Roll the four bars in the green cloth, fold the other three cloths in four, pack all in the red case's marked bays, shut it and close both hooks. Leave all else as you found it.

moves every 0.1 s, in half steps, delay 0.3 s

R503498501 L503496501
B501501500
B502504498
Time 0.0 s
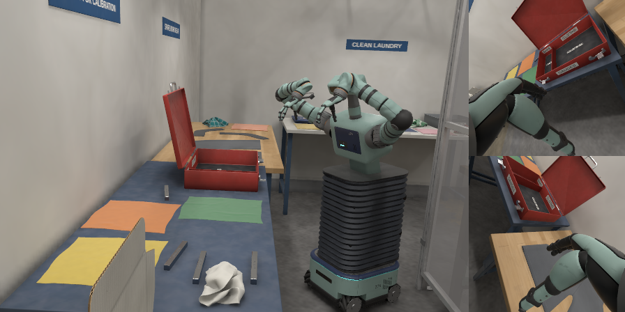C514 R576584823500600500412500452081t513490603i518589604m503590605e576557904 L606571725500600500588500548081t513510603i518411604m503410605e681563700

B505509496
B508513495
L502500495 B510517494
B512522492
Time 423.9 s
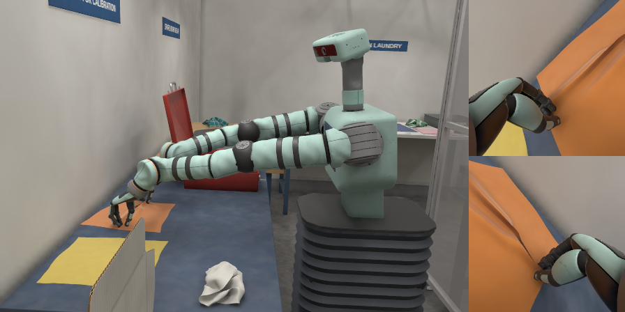C514 R424633612498600500400498508000t513529605i518541605m504542606e516571635 L418633557499600500600501492006t513472605i518454606m503453605e512572539

Lt500495500
Lt500497499i500503499m500502499
Lt501493497i499506498m500503499
Lt500496499i500503499m500501500
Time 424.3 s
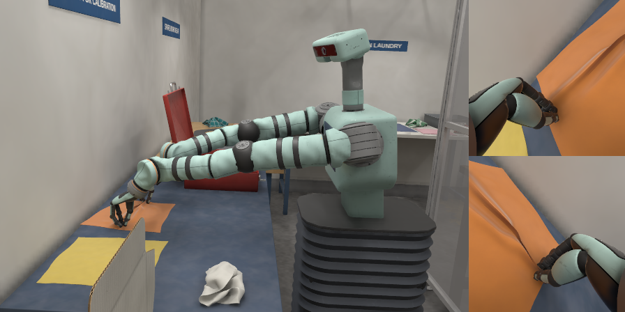C514 R424633612498600500400498508000t513529605i518541605m504542606e516571635 L418633557499600500600501492000t513468605i518457606m503458605e512572539

Lt500496499i500503499m500501500
Li500503499
Lt501497499i500502499m500500499
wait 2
Lt501496498
hold
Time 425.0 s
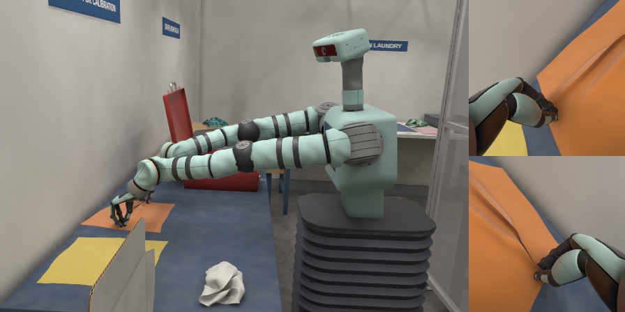C514 R424633612498600500400498508000t513529605i518541605m504542606e516571635 L418633557499600500600501492000t512466605i518459605m503459605e512572539

Lt501495498i499501499m500501500
Lt501496499
R507498501 L508494499t500498499i500498500m500498500e497514475
R506494500 Lt500500499i501494501m500496500e496520458
R506492500 L510492498t500507500i501487501m500489501
R507490501 L512492497500502500500t501502500i501493501m500495501
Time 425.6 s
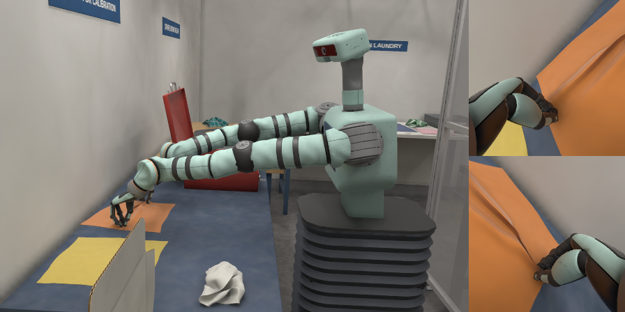C514 R424633612498600500400498508000t513529605i518541605m504542606e516571635 L418633557499600500600501492000t512467604i517460605m503459605e512572539

R507488501 L512490497t501506500i500489500m500492500
R507490501 L510490498t500502500i500496499m500497500
L509490501t500507500i499493499m500492500
L509492501t500511500i500490499m500489500
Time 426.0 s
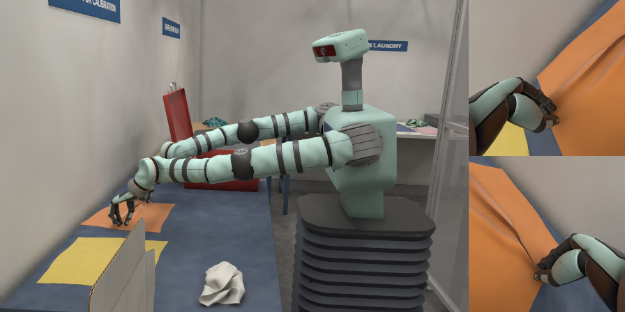C514 R424633612499600500400498508000t513529605i518541605m504542606e515571637 L418632557499600500600501491007t512471604i518452606m503451605e511575530

L508494499t500513500i500487500m500487500
hold
hold
hold
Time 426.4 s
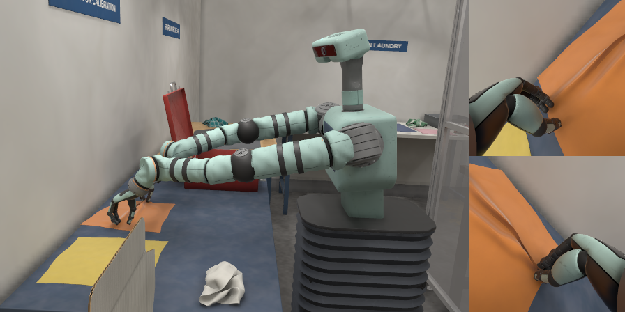C514 R424632612498600500400498508000t513529605i518541605m504542606e515570637 L419631557499600500600501491025t512479604i518442605m503442605e511576528

hold
hold
R507494501 L508494499
R507492501e497502508 L508492499e497510493
R506492500e491504521 Le492522480
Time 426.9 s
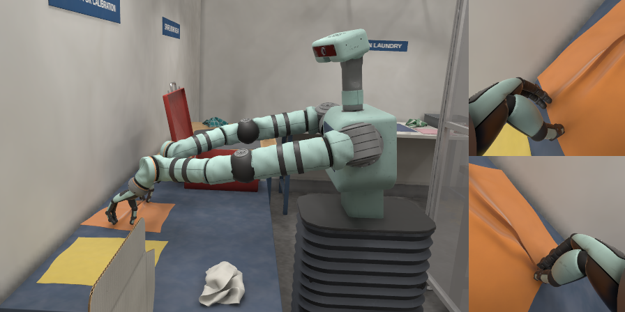C514 R424632612498600500400498508000t513529605i518541605m504542606e515570637 L419631557499600500600501491039t512486604i518435605m503435605e511576528

Re485510527 L506496500e487530473
Re485512532 Le486532471
Re484512530 Le485532474
Re485514527 Le484532476
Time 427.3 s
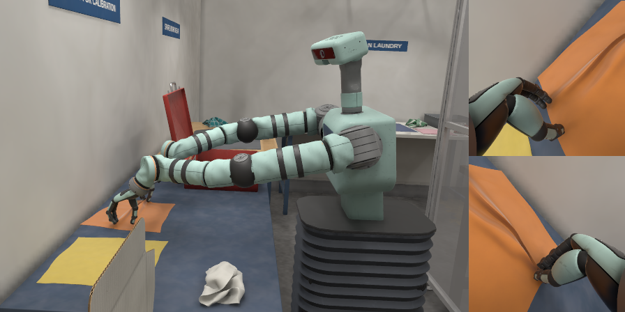C514 R424632612498600500400498508000t513529605i518541605m504542606e514570640 L419631557499600500600501491039t512487604i518435605m503435605e511578524

R504494500e487516520 Le484530483
Re489516515 L504496500e487526488
R504496500e491514510 Le488518496
R504498500e493512503 L504498500
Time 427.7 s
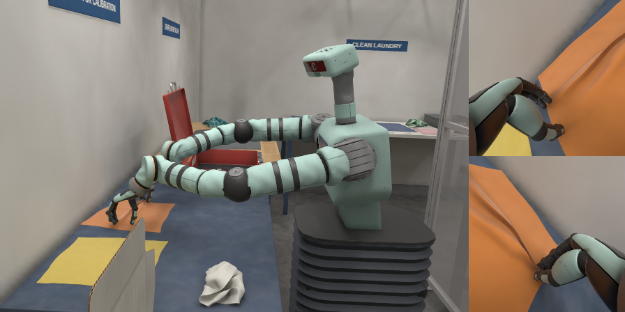C514 R424632612498600500400498508000t513529605i518541605m504542606e511572648 L419631557499600500600501491039t512487604i518435605m503435605e508586517

hold
L504496499
hold
hold
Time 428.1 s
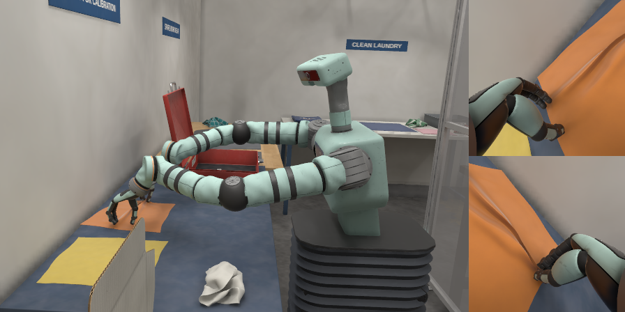C514 R424632612498600500400498508000t513529605i518541605m504542606e509574652 L419631557499600500600501491039t512487604i518435605m503435605e505591513

hold
hold
L504498500
hold
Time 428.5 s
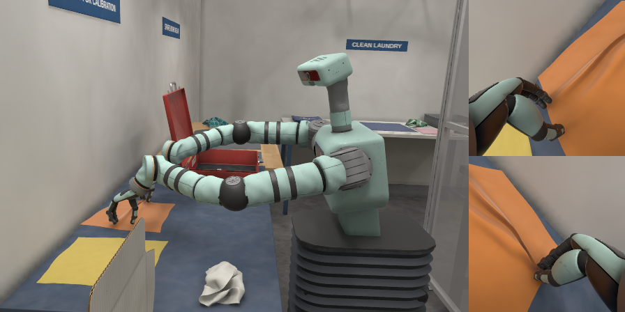C514 R424632612498600500400498508000t513529605i518540605m504542606e509574652 L419631557499600500600501491039t512487604i518435605m503435605e505591513

Lt501503500i500497500m500497500
R504496500 L501498502
L498500505499502498500t500504500i500496500m500496500
L497502508499504498500t500506500i500495500m500495500
L497502510500504500500t500504500i500497500m500497500
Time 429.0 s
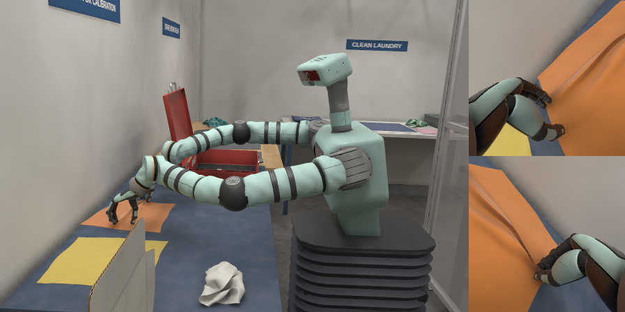C514 R424632612498600500400498508000t513529605i518540605m504542606e509574652 L419631557499600500600501491042t513488604i518433605m503433605e505591513

L499502507t500505500i500495500m500495500
L500502504
L503502501
L504504500
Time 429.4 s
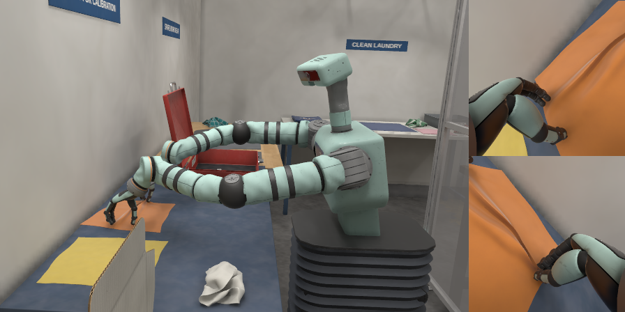C514 R424632612498600500400498508000t513529605i518540605m504542606e509574652 L418632558500600500599500489051t513493604i518429605m503429605e505590516

L504506499
L504506499
L504504499
L504504499
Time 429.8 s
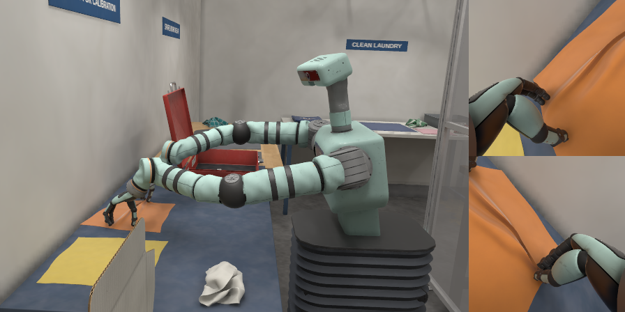C514 R424632612498600500400498508000t513529605i518540605m504542606e509574652 L417633559500600500599500489057t512495604i518426605m503426605e505590518

L504504499
hold
hold
Lt500494500i500505500m500505501
Lt500493500i500506500
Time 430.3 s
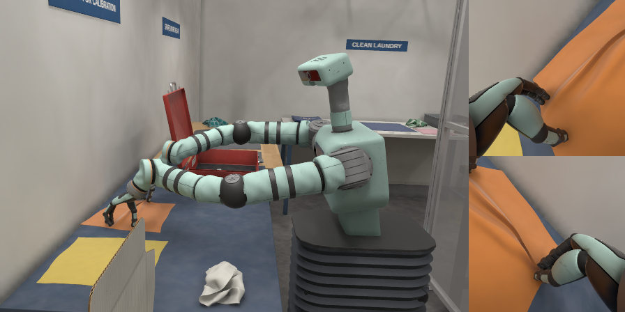C514 R424632612498600500400498508000t513529605i518540605m504542606e509574652 L417634559499600500599501489057t512495604i518426605m503426605e505591518

hold
Lt500494500i500505500m500505500
Li500505500m500505500
Lt500496500i500505500m500505500
Lt500496500i500505500m500504500
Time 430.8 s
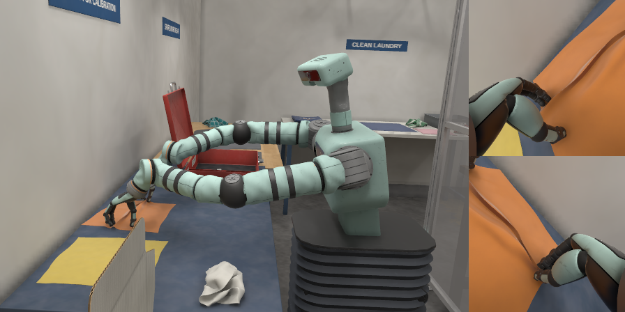C514 R424632612498600500400498508000t513529605i518540605m504542606e509575652 L417634559499600500599501489048t512490604i518431605m503429605e505591518

Lt500496500i500505500m500504500
Lt500496500i500505500m500504500
Lt500496500i500505500m500504500
Li500505500m500504500
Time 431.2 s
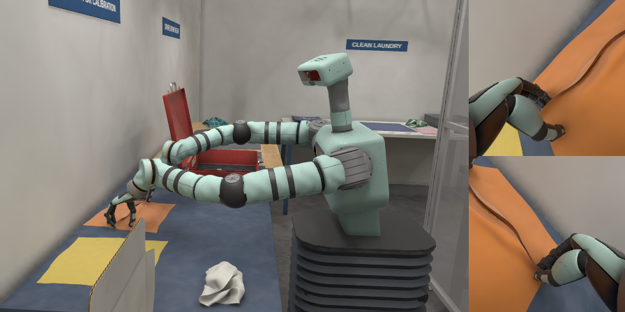C514 R424632612498600500400498508000t513529605i518540605m504542606e509574652 L417634559499600500599501489039t512487604i518435605m503434605e505591518

Lt501496500i500505500m500504500
Li500504500m500504500
Lt500496500i500505500m500504500
Lt500496500m500504500
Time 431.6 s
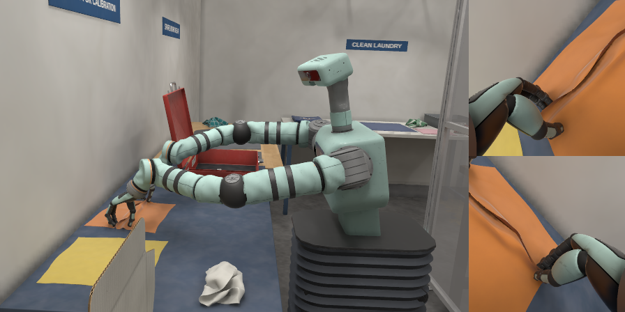C514 R424632612498600500400498508000t513529605i518540605m504542606e509574652 L417634559500600500599500489033t512484604i518439605m503439605e505591518

Li500504500m500504500
L504506499t500496500i500504500m500504500
Lt500496500i500504500m500504500
Li500504500m500504500
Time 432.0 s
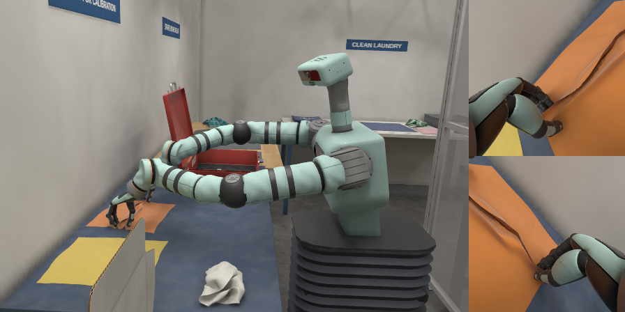C514 R424632612498600500400498508000t513529605i518540605m504542606e509574652 L417634559500600500599500489024t512481604i518445605m503444605e505591518

Lt501496500i500504500m500504500
Lt501495500i500504500m500504500
Li500504500m500504500
Lt500495500i500504500m500504500
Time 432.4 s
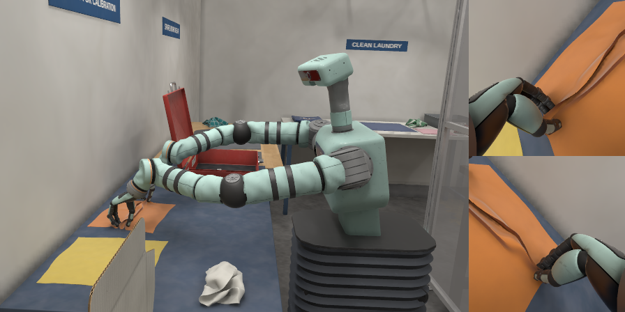C514 R424632612498600500400498508000t513529605i518540605m504542606e509574652 L417634559500600500599500489016t512478604i518450605m503449605e505591518

Lt500495500i500504500m500504500
Lt500495500i500504500m500504500
Lt500494500i500505500m500504500
Lt500497500i500505499m500505500
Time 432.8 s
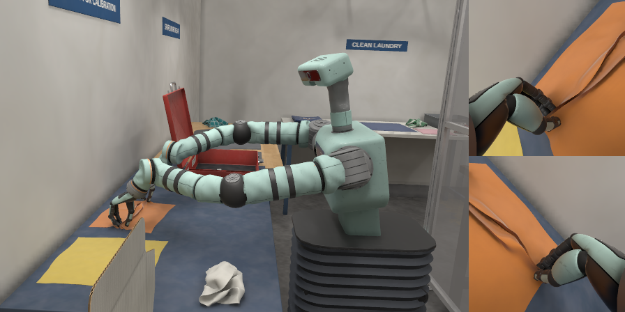C514 R424632612498600500400498508000t513529605i518540605m504542606e509575652 L417634559500600500599500489008t512474604i518454605m503453605e505591518

Lt500498499i500506498m500505500
Lm500506500
Lt501492498i499504499m500501499
Lt501487497i499505498m501501498
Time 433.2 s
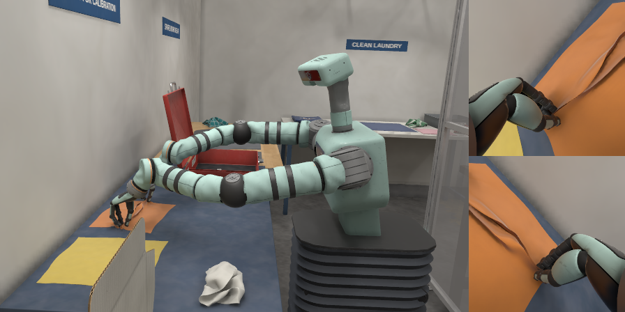C514 R424632612498600500400498508000t513529605i518540605m504542606e509575652 L417633559500600500599500489004t512473605i518457606m503457606e505590518

Lt501484496i499507497
hold
hold
hold
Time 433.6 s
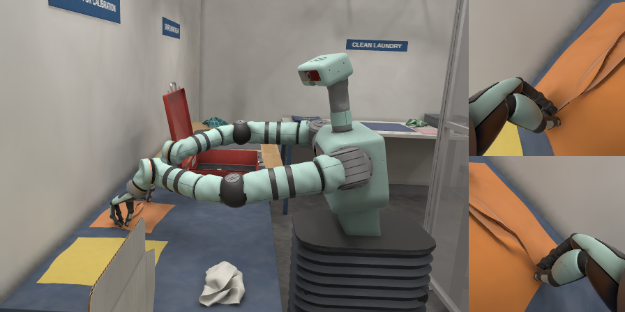C514 R424632612498600500400498508000t513529605i518540605m504542606e509575652 L417633559500600500599500489003t512473605i518458605m504458605e505590518

hold
R502490499 L504496499
R502482499499500498500 L506484498
R503474501 L507472497
R505468502 L510462498500498500500i498506498
R507466501501500497500 L511458500
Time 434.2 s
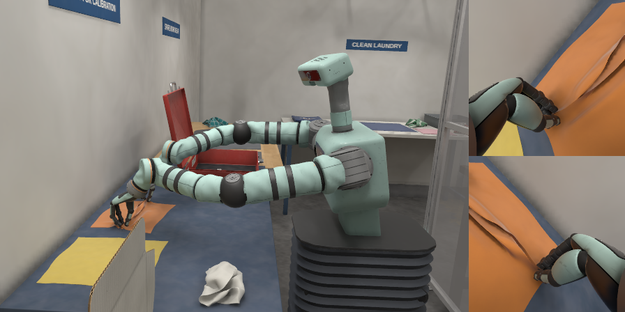C514 R424631612498600500400498508000t513529605i518540605m504542606e509574652 L418633559500600500599500489001t513472605i519458605m504457605e505590518

R507466501 L511458500
R509466501 L513460499500498500500i499507497m500503499
R511464500 L514460499
R515462500 L519460499500498500500
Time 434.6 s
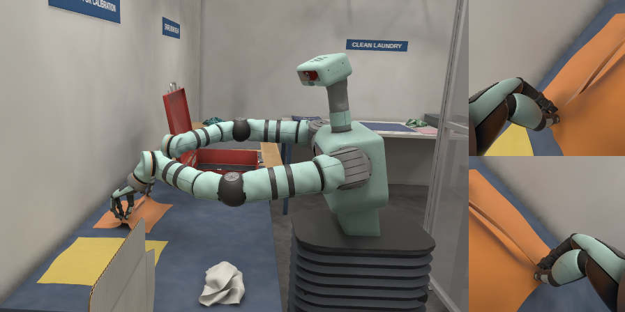C514 R424625612500600500400500508000t513529605i518540605m504542606e509571652 L418627559500600500599500490000t513470605i518458606m504458605e504588516

R520460501 L523458499
R524460501 L526460500502498499500
R524462501500498500500 L528462500
R526468500 L529466501499498498500
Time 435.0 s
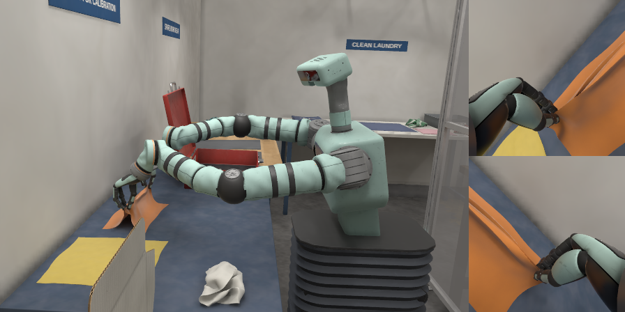C514 R426618612500600500400500508000t513529605i518540605m504542606e510567655 L421618558500600500600500491000t513470605i518458605m504458605e504586513

R528472500 L530472499499496498500
R530476501500498500500 L537478500e503492481
R535480501500496500500 L543480500500498500500
R539484501499496498500 L547482498500496500500
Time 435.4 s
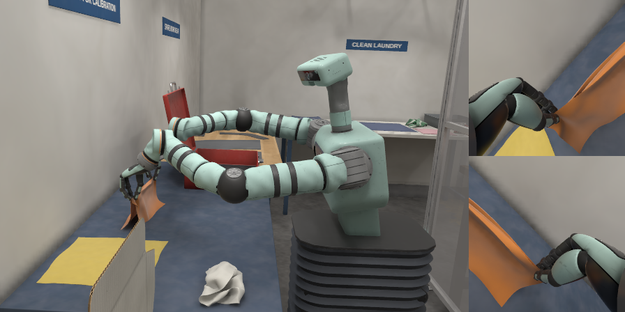C514 R431611612500600500400500507000t513529605i518540605m504542606e512562659 L426611559500600500600500493000t513470605i518458605m504458605e505584509

R541486501499496498500 L549486498499496498500
R537488500e509486516 L545488499
R530490501500498500500e506486510 L537490500499498498500
R518492501 L522494500
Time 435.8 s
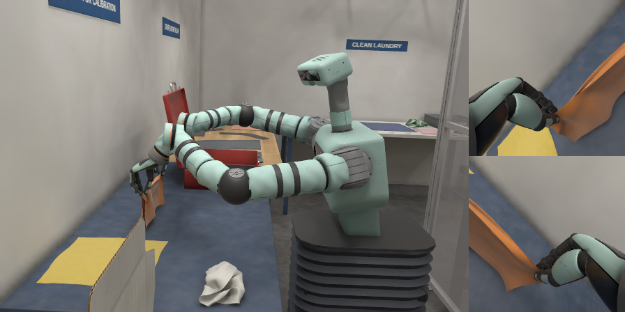C514 R438607612500600500400500505000t513529605i518540605m504542606e514559665 L435607559500600500600500495000t513470605i518458605m504458605e506583503

L509496501
hold
R502498499
hold
